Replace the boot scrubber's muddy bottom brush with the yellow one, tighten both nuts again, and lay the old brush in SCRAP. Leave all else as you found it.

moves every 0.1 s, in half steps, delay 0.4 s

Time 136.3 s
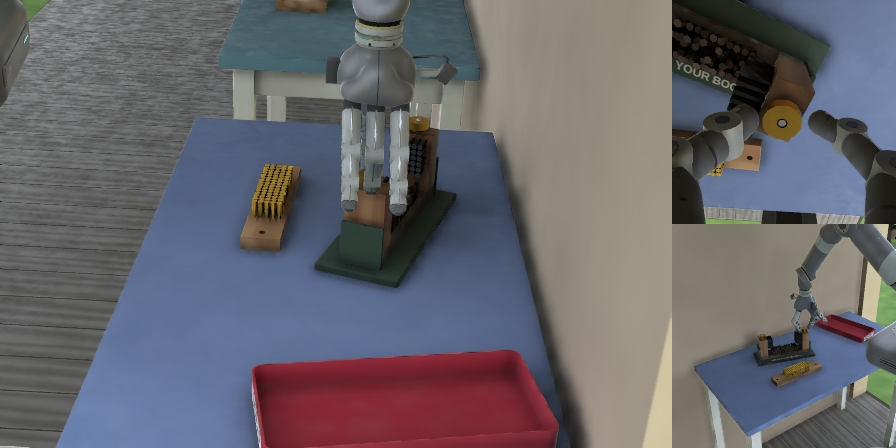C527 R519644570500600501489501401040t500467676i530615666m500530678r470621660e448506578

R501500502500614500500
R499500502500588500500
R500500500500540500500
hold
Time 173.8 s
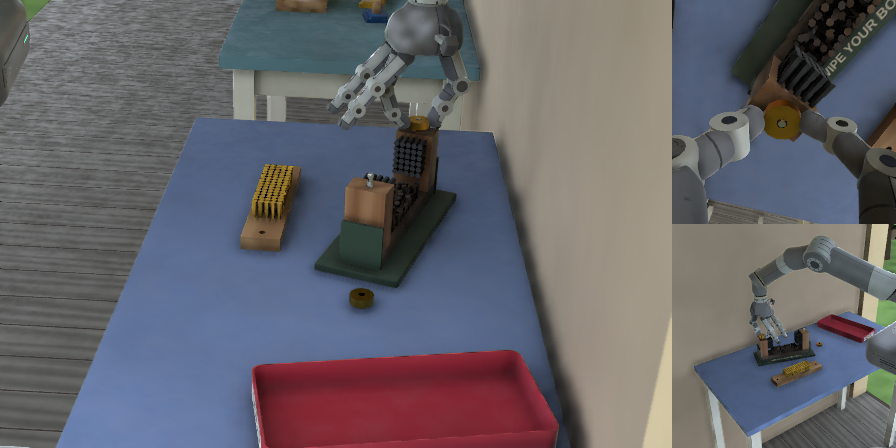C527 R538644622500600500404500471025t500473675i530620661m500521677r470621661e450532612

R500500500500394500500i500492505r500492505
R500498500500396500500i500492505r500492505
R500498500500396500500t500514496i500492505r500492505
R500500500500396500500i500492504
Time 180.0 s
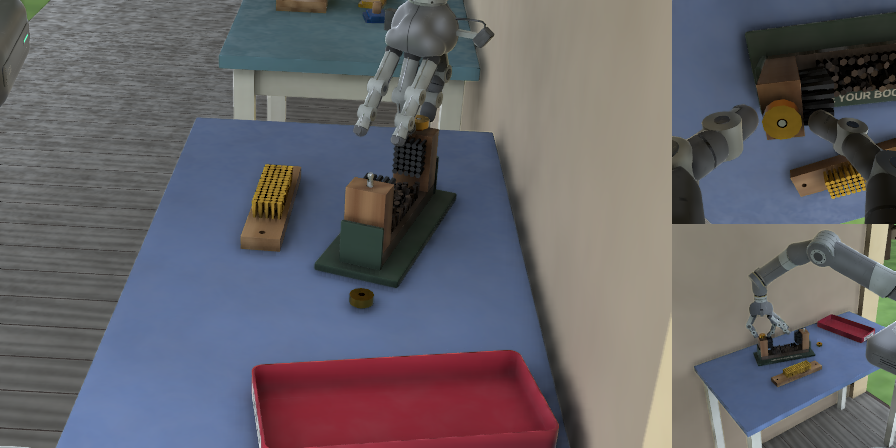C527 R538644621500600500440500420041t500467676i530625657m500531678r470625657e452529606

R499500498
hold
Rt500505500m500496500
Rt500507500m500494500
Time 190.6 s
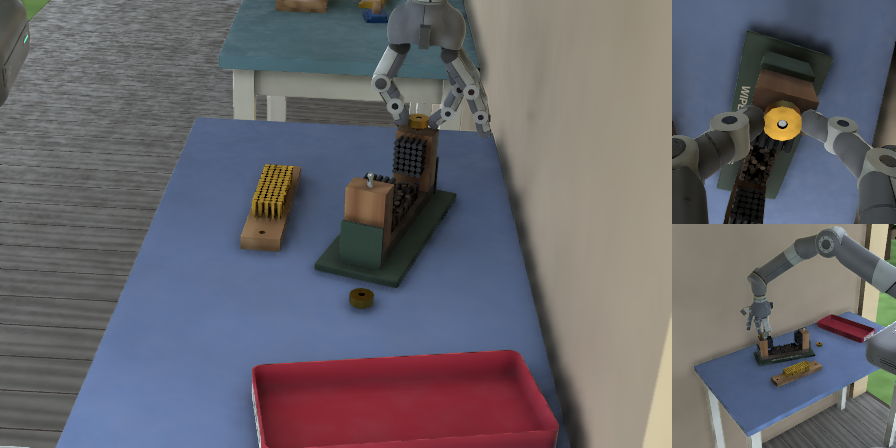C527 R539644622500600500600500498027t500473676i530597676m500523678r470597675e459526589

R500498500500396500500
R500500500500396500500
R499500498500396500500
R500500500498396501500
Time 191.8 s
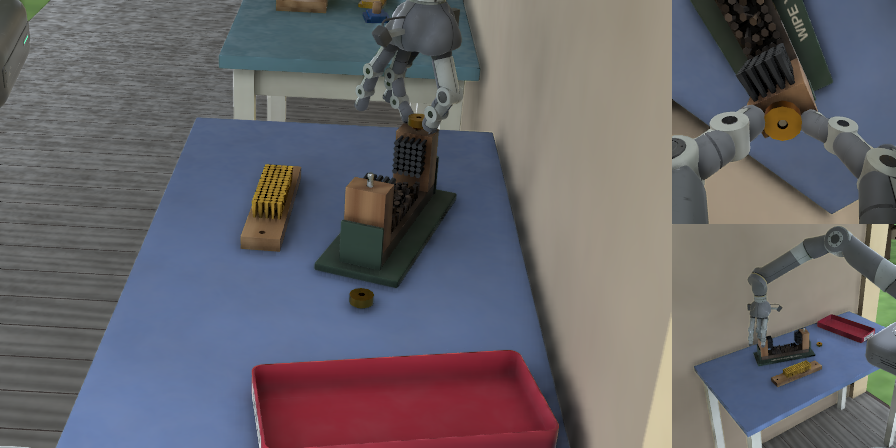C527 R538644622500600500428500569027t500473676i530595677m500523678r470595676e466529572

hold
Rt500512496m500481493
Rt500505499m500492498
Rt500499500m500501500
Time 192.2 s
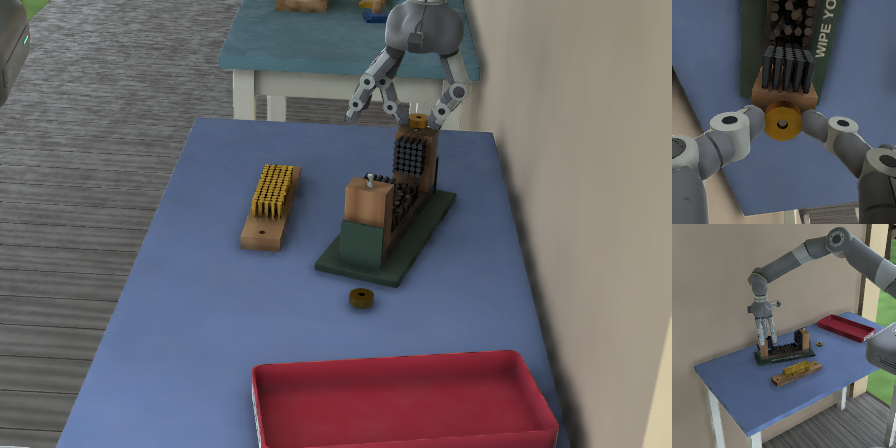C527 R538644622500600500404500528026t500473676i530595677m500523678r470595676e467531569

Rt500498500m500502500
R500500500500502500500t500497500m500503500
R500500500500534500500t500496500m500503500
R501500502500576500500t500495500i500512493m500505500r500512494
R501500502500596500500t500498500i500517491r500520489
R501500502500600500500i500523486r500520488
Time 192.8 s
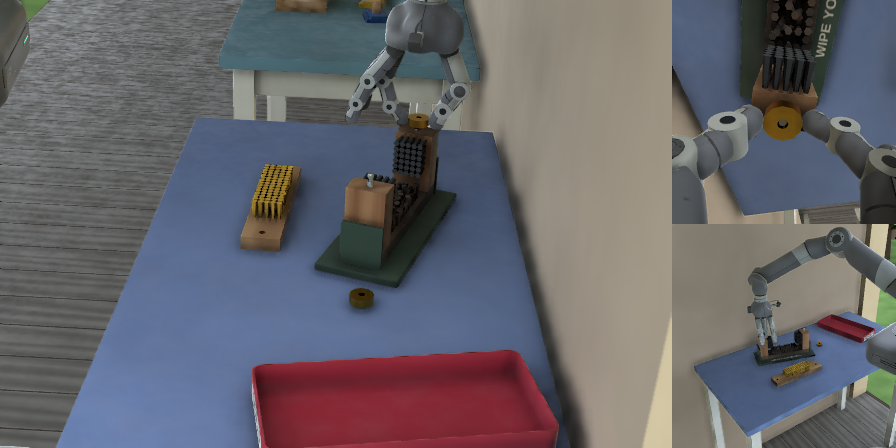C527 R538644622500600500404500528031t500471676i530595677m500525678r470595676e467531570

R500500500500600500500i500516489r500516489
R500498500500602500500i500510492r500511491
R500498500500604500500i500505496r500507494
R500500500500604500500r500503497
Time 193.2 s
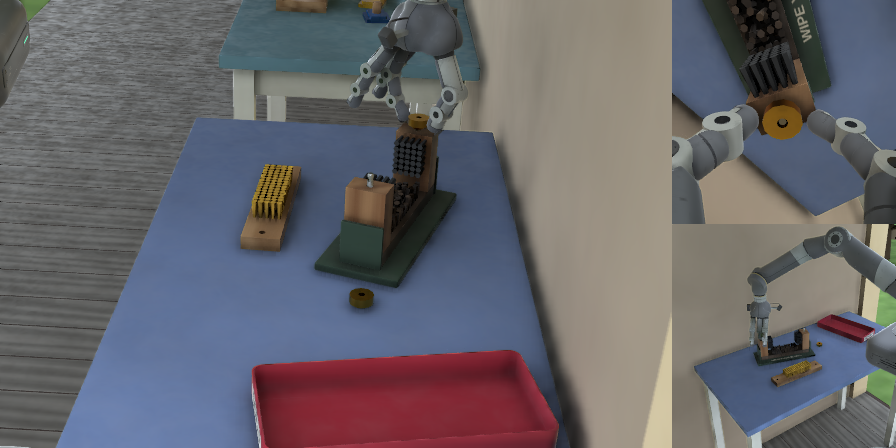C527 R539644622500600500434500575040t500467676i530608670m500530678r470610669e466530572

R502500499500604500500i500505496r500505496e494496518
R502500499500604500500i500503497
R501500498500604500500r500503497
R499500498500604500500i500503498
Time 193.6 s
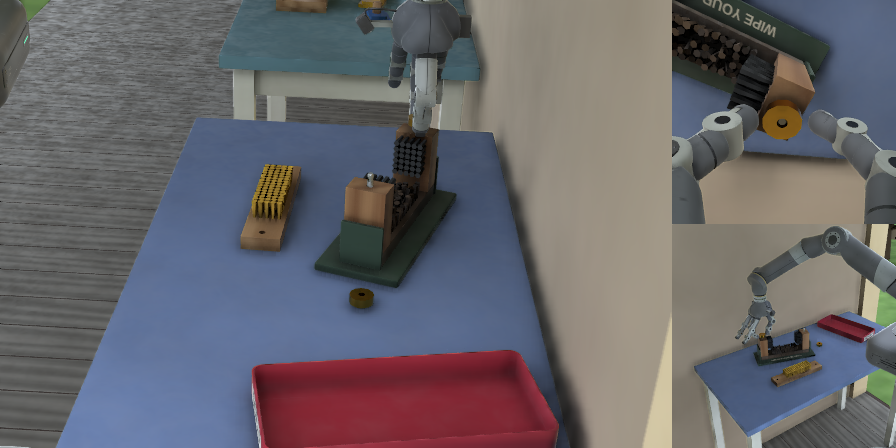C527 R539644622500600500508500600040t500467676i530621661m500530678r470621660e464528577

R500498500500604500500i500504496
R499498498500604500500i500502498
R501500498500606500500i500501499
R499500498500608500500
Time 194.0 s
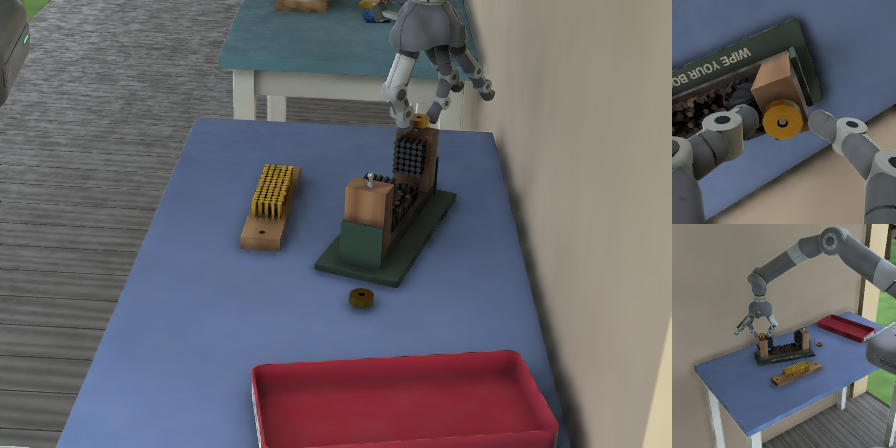C527 R539644622500600500577500563040t500467676i530622660m500530678r470625657e462527582

R500500500500608500500
R500500500500608500500
R498500499500608500500
R498500499499608498500
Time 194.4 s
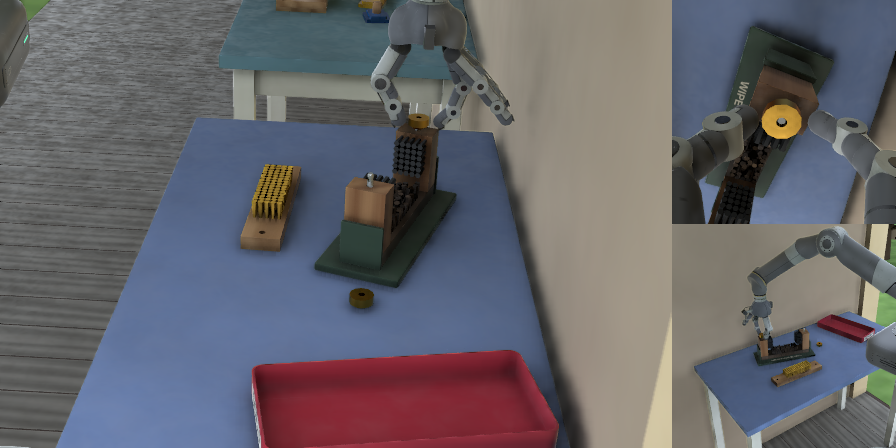C527 R539644621500600500599500487040t500467676i530625657m500530678r470625657e460526588

R498498499499610498500
R498500501500608500500
R498500501500608500500
R500500500500608500500
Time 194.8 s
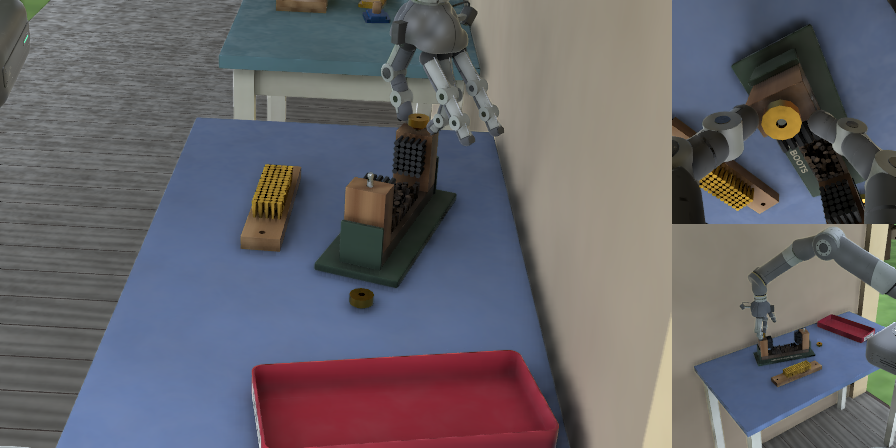C527 R539644621500600500556500417040t500467676i530625657m500530678r470625657e457526595

R498500501500608500500
R498502501500608500500e489510528
R498500501500608500500
R499500498500608500500
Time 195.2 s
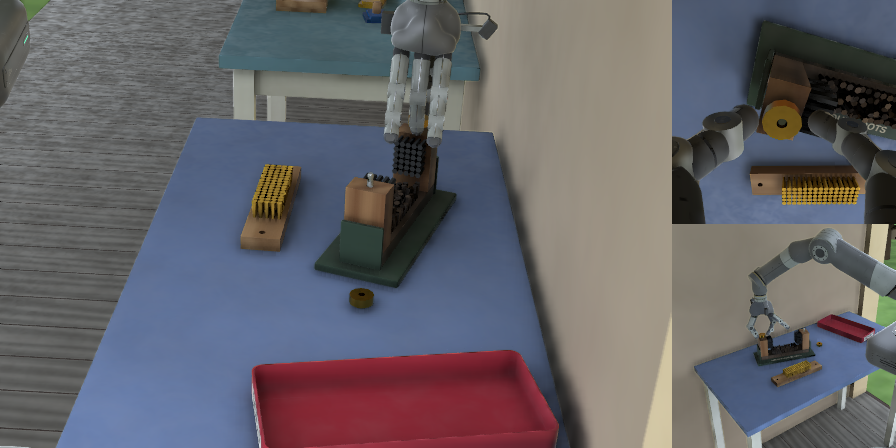C527 R539643621500600500475500403040t500467676i530625657m500530678r470625657e454527602

R500500500500576500500
R501500502498530501500
hold
hold
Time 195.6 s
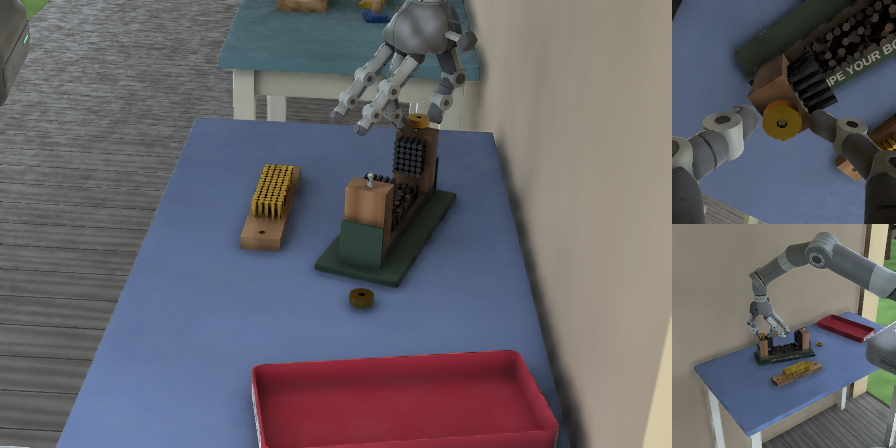C527 R538643621500600500411500454040t500467676i530625657m500530678r470625657e451529608

Rt500505500m500495500
R498500501
Rt500505500m500495500
Rt500505500m500495500
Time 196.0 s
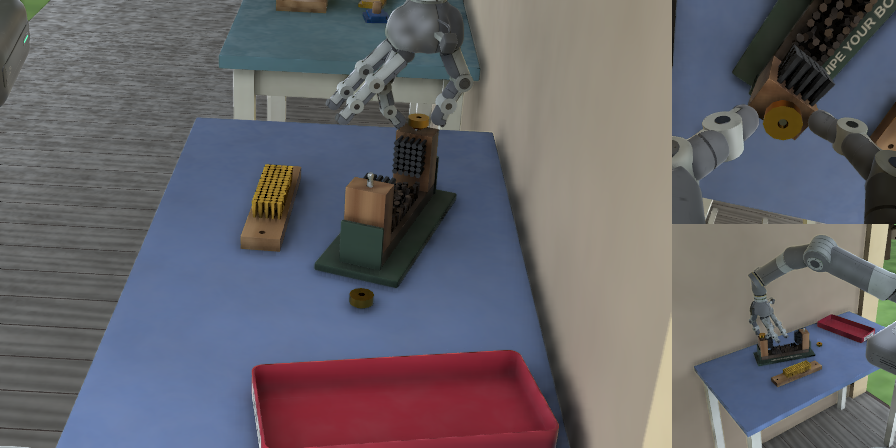C527 R538644622500600500403500476040t500467676i530625657m500530678r470625657e450531612

Rt500501500m500495500
R500500500502498499500t500503499i500499501m500496499r500499501
R500500500502486499500t500508497i500494505m500489496r500494505
R500500500500470500500t500514495i500493506m500481492r500493506
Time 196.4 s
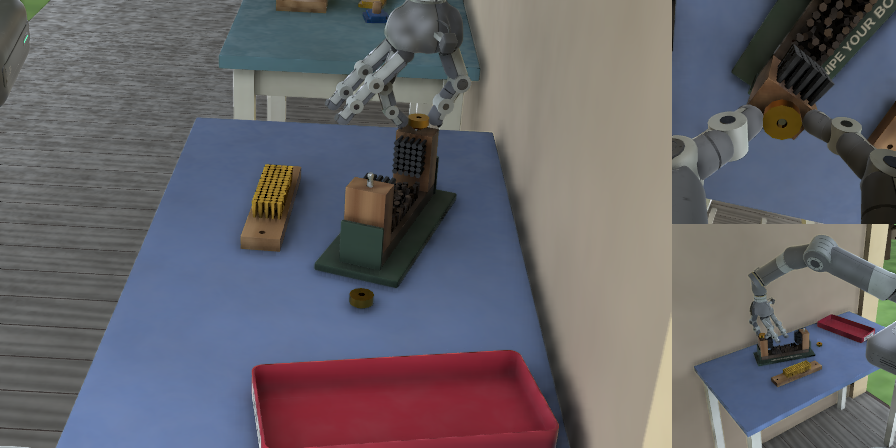C527 R538644622500600499403500476031t500471676i530625657m500525678r470625657e450531612

R499500498500440500500t500514495i500492506m500481492r500492506
R499498498500412500500t500515495i500492506m500480492r500492506
R499498498500402500500i500492506r500492506
R501498498500398500500i500492505r500492505
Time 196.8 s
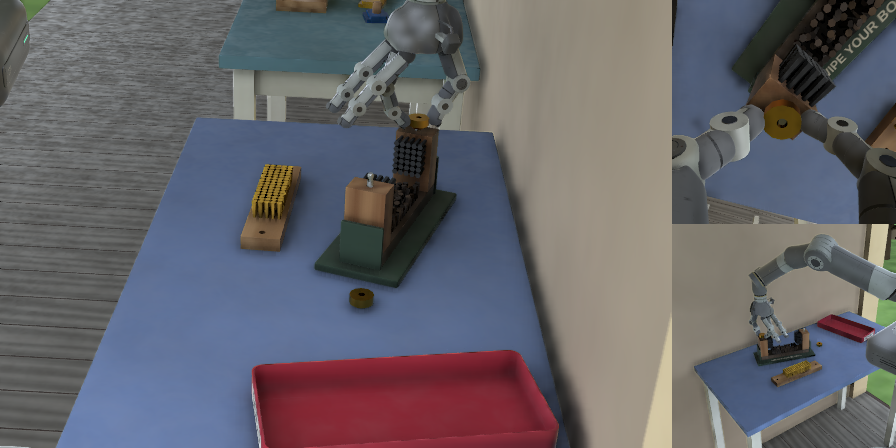C527 R538644622500600500405500468026t500473676i530622660m500522678r470622660e450531611

R499498498500398500500i500492505r500492505
R500498500500400500500i500492505r500492505
R502498499500400500500i500492505r500492505
R502498499500398500500i500492505r500492505
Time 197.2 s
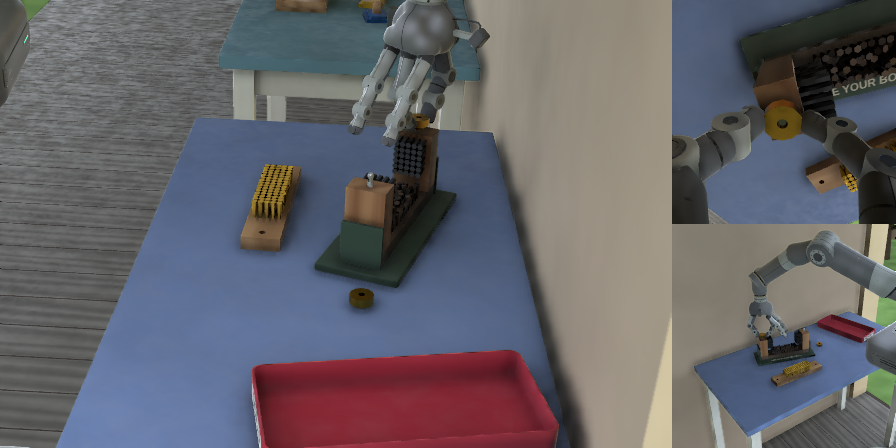C527 R538644621500600500444500417024t500474675i530612667m500522677r470612667e452528606

R500498500500398500500i500493503r500493503
R500498500500400500500
R500498500500400500500
R500498500500400500500i500498501r500498501
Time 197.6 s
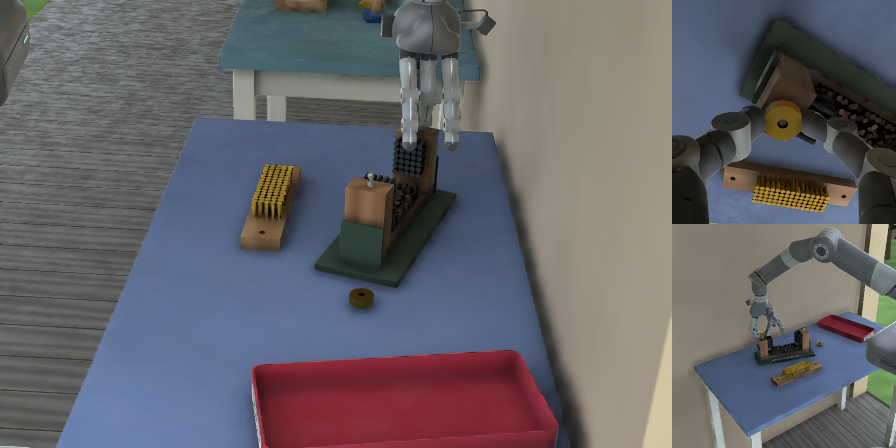C527 R539644621500600500520500402024t500474675i530602673m500522677r470602673e455527600

R500498500500400500500
R501498502501400502500
R501498502501398502500
R501498502500398500500
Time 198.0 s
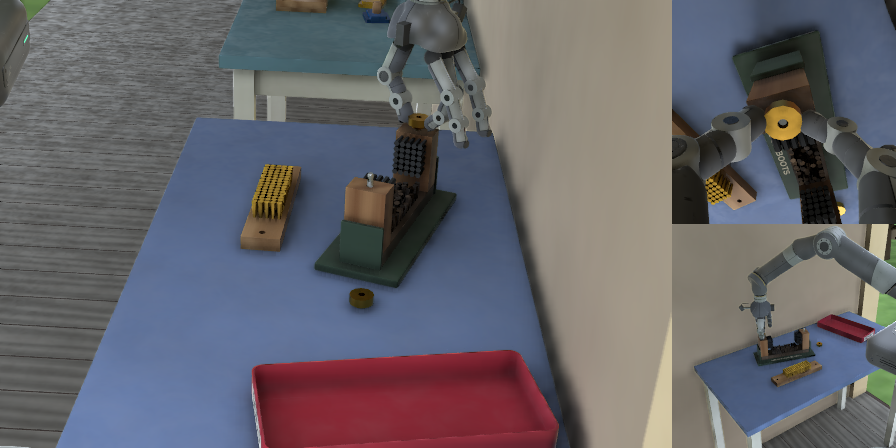C527 R539644622500600500583499444024t500474675i530596675m500522677r470596675e457525594

R501498502500400500500
R501498502500400500500
R499498502500398500500
R498498501500400500500
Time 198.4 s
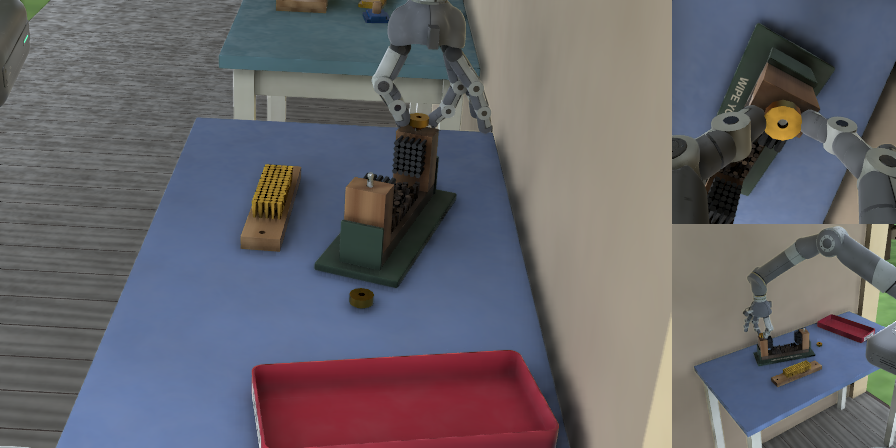C527 R539644622500600500598500519024t500474675i530595676m500522677r470595676e460526588

R498500501500400500500
R498500501500398500500
R498500501500400500500e513510472
R498500501500400500500
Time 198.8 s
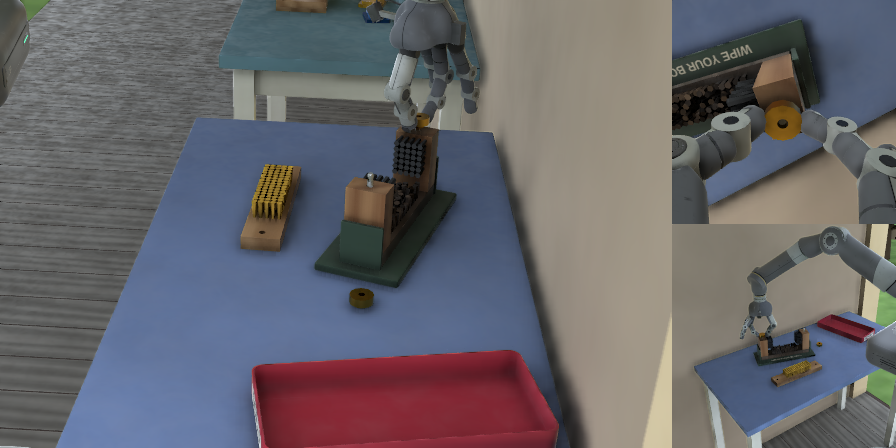C527 R539643622500600500557500582024t500474675i530595676m500522677r470595676e462526582

R498500501500400500500
R498500501498398501500
R498500499498398501500
R498500499500400500500
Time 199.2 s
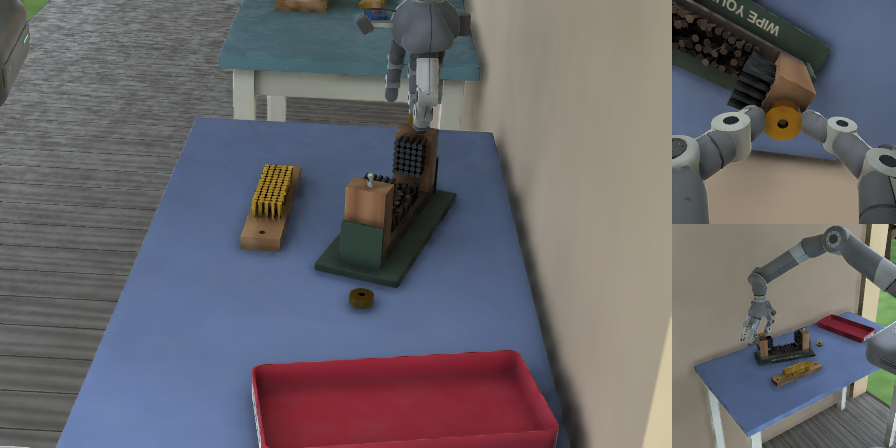C527 R539643622501600500482500598024t500474675i530595676m500522677r470595676e464527576

R499500498501400502500
R500500500500406500500
R500496500500442500500
R498492499
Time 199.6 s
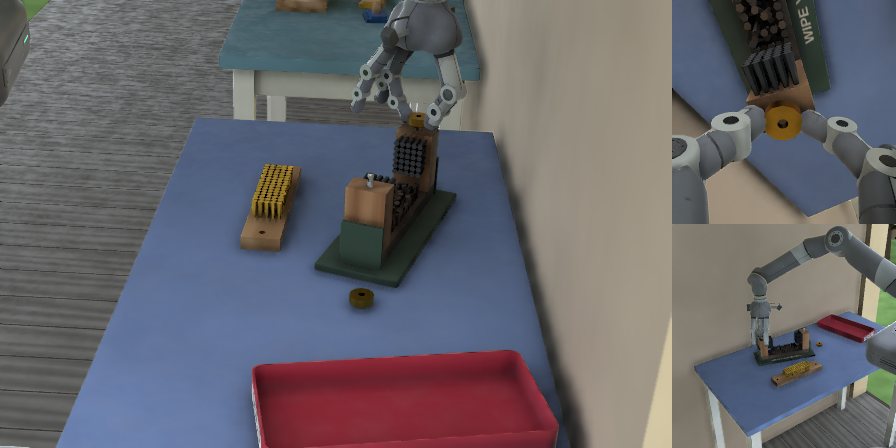C527 R538643622501600500418501557024t500474675i530595676m500522677r470595676e466529572

R500496500500498500500
R500498500
hold
hold
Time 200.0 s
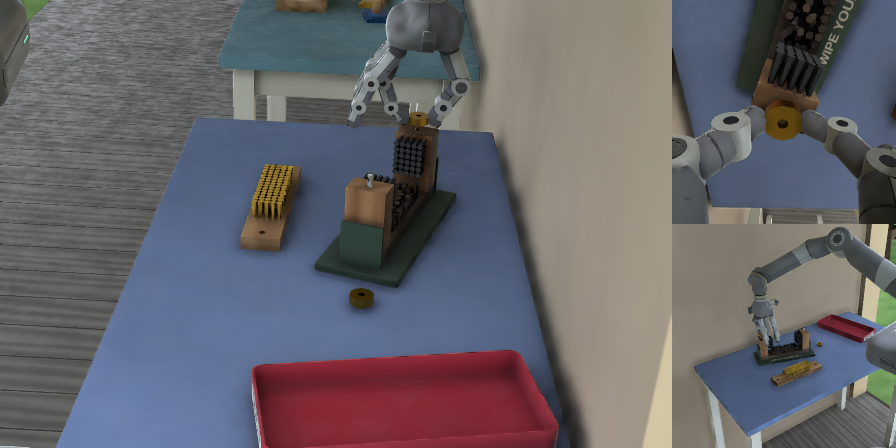C527 R538643622500600500400500507024t500474675i530595676m500522677r470595676e467531568

R500484500
R498468501500504500500
R490456503500518500500
R479456506500534500500
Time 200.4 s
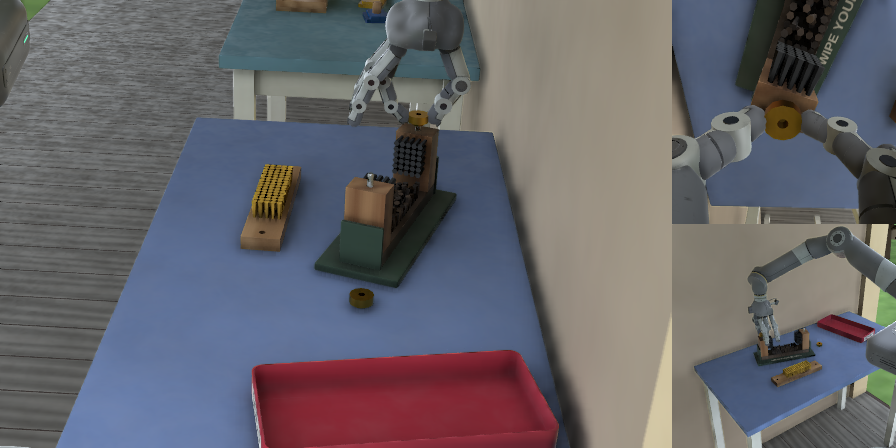C527 R538643622500600500400500506024t500474675i530595676m500522677r470595676e467531568

R464476512500554500500
R449504518500572500500
R445528519500578500500
R448540516501580502500
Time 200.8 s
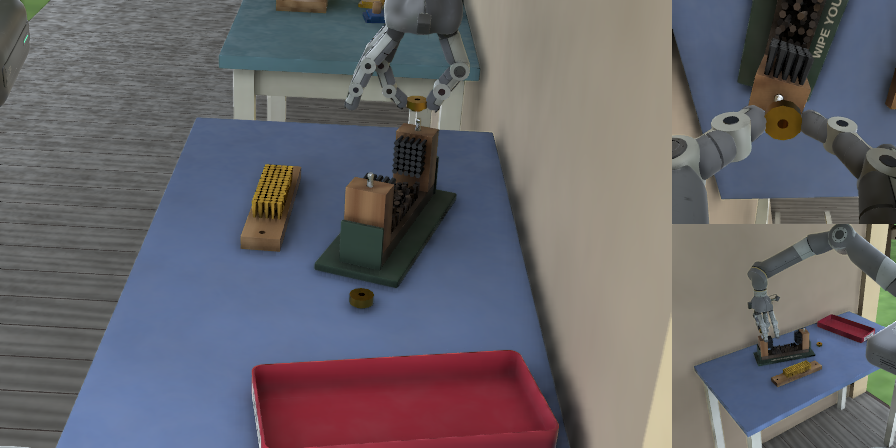C527 R537636622500600500401500515024t500474675i530595676m500522677r470595676e465527568

R454546514501580502500
R460552513500580500500e496500524
R462554512500580500500
R464556512500580500500
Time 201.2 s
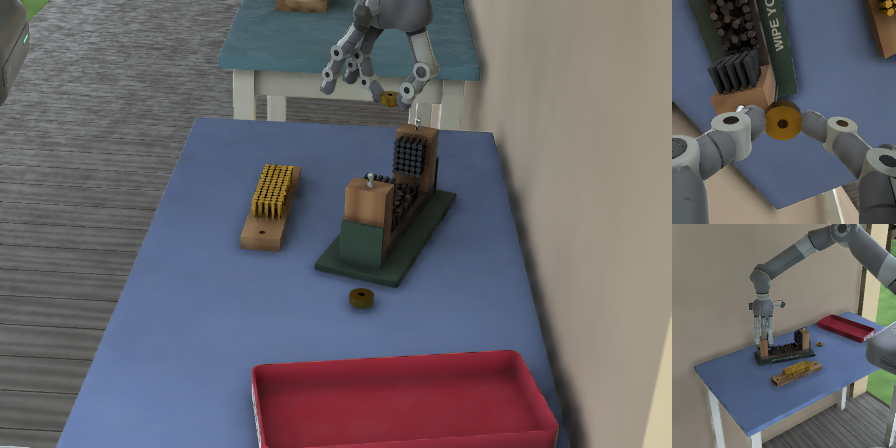C527 R526638626501600500423500564024t500474675i530595676m500522677r470595676e460519571

R468558511500580500500
R471560510500580500500
R477562506500580500500
R483564505500578500500
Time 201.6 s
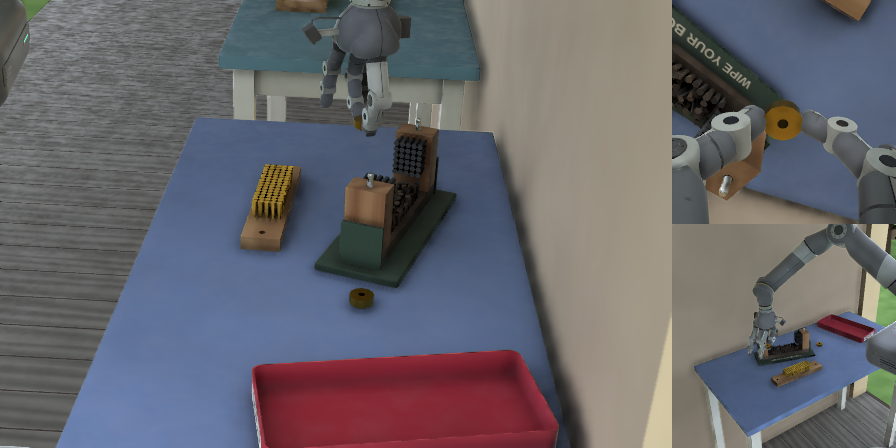C527 R517649629500600500475500597024t500474675i530595676m500522677r470595676e459519577

R488562503502562499500
R494554502502542499500
R496542499500522500500
R498528501
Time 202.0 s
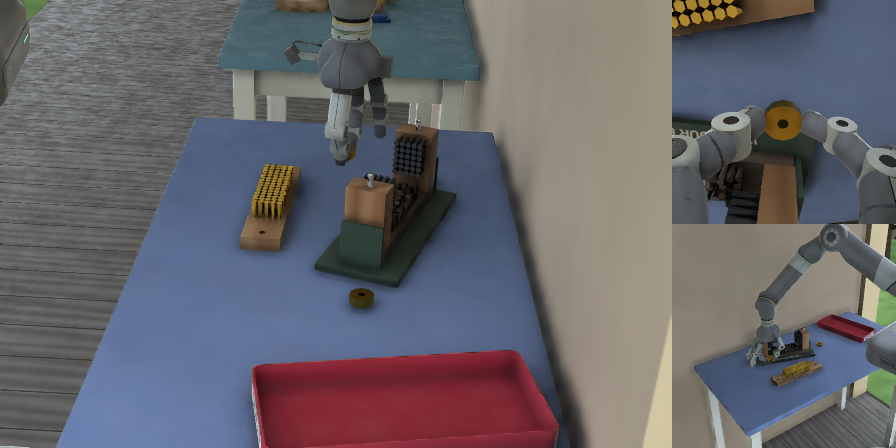C527 R511663630500600499536501593024t500474675i530595676m500522677r470595676e459522586

R501514502
hold
hold
hold
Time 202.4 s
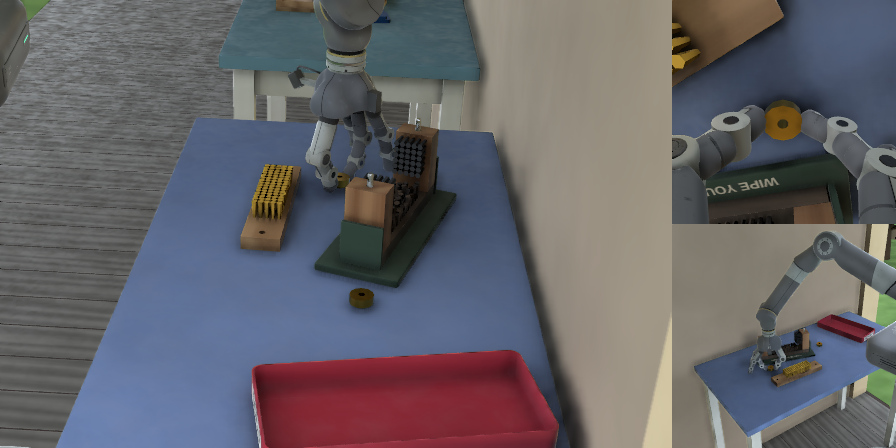C527 R510675631500600499560501580024t500474675i530595676m500522677r470595676e460529591

Rt500511497m500485495
Rt500504499m500495499
Rt500499500m500501500
R500496500t500498500m500502500
R500480500t500496500m500502500
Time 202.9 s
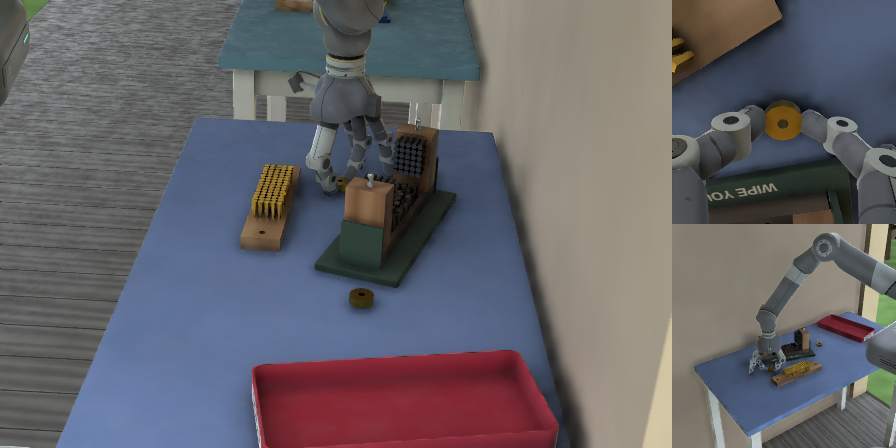C527 R510676631500600500560500580024t500474675i530595676m500522677r470595676e461530592

R500458500t500496500m500503500
R503434497t500488500i500515492m500512500r500515492
R511416493500502500500t500481500i500517491m500520500r500517491
R516412492500508500500t500481500i500517490m500520500r500519488
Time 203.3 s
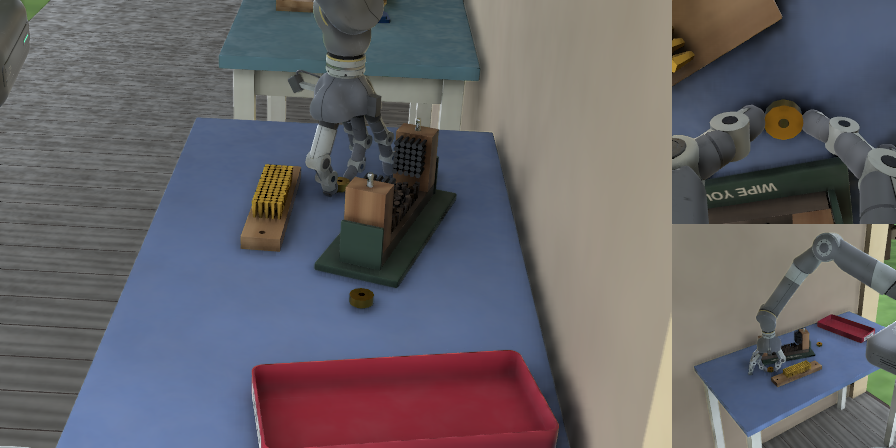C527 R510675631500600500560500580028t500473676i530595676m500524678r470595676e461530592

R520418491499516498500t500487500i500516489r500516489
R516438492498540494500i500513490r500513490
R513458493498564492500
R511466495497574490500i500504497
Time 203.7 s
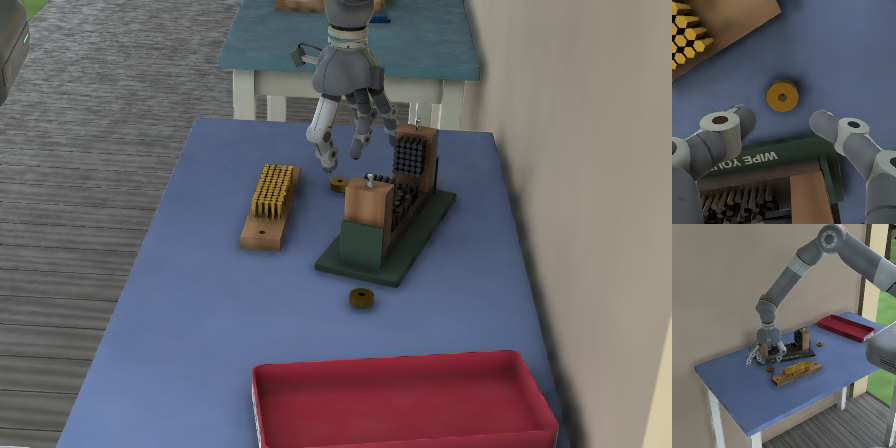C527 R511662630500600500560500580050t500462676i530606671m500535678r470606671e457521589

R511466495499576488500i500504497r500503497
R511468495501576487500i500502498r500504496
R511468495503576487500i500501499
R513470495505578486500
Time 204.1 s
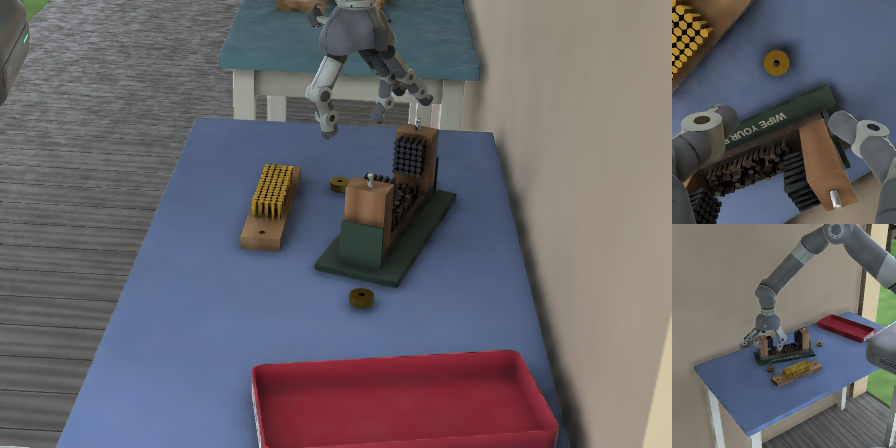C527 R515648628504600499581497559075t500450676i530622660m500548678r470622659e450513589

R515470494507578486500i500503498r500503497
R514470492506576484500
R516470492508574483500i500501498
R518472491510576483500
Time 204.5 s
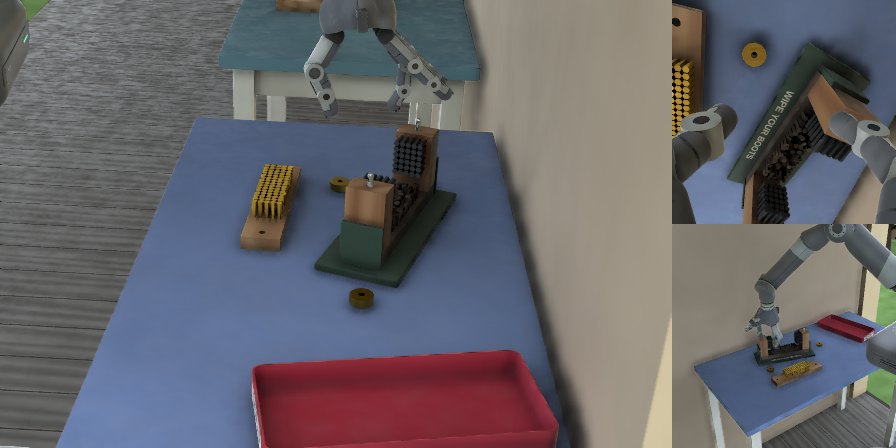C527 R518641627512599495599489503075t500450676i530623659m500548678r470622660e443508596

R520476489512576482500r500503497
R524486488514574482500i500501500
R526496487514574482500i500500501
R524510490515574479500i500500501r500503497
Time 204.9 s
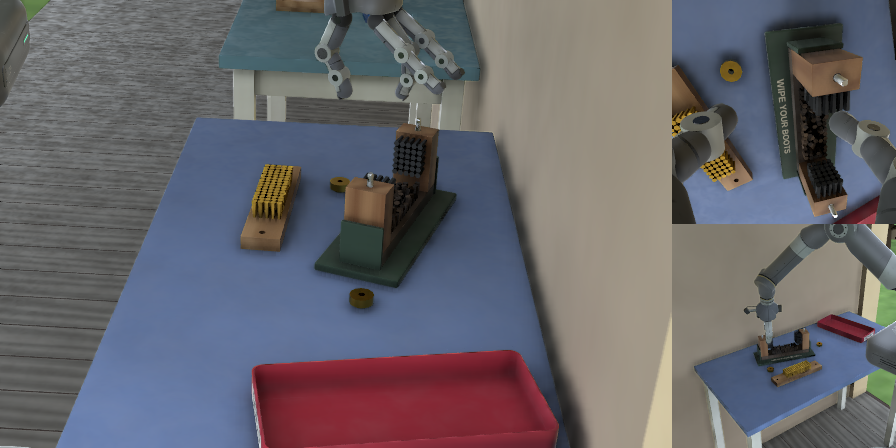C527 R521634626519598492582479447075t500450676i530624657m500548678r470621660e435506602

R521522492517574479500
R515530494517570479500r500503497
R509532494517566479500i500501499r500503497
R505532495514552484500r500503497
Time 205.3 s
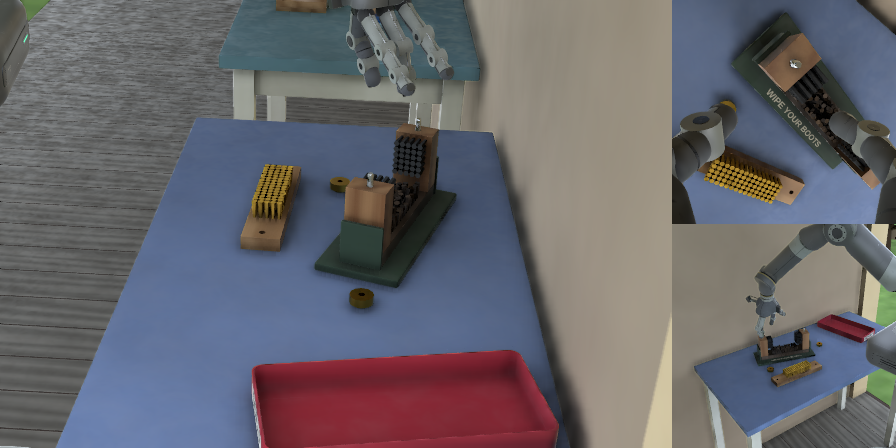C527 R526630623526596488535479409075t500450676i530626656m500548678r470620661e431507609

R505528497512534489500r500503497
R504518499507518494500
R500506500r500505496
hold
